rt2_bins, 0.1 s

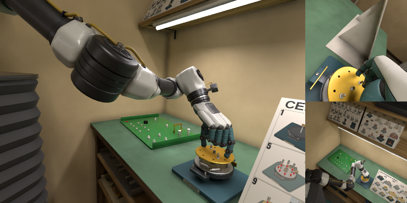R 274 -662 98, 0 0 -100, -58 -82 0, 42, tips 15 8 124, 15 87 125, 6 43 74, -10 40 66, -21 39 59. Base. Camera -238 -650 323, 92 34 -19, 36 -93 4

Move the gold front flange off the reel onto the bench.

0 128 128 128 128 128 128 123 128 128 128 128 128 128 128 128 128 128 128 128 128 128 128 128 128 128
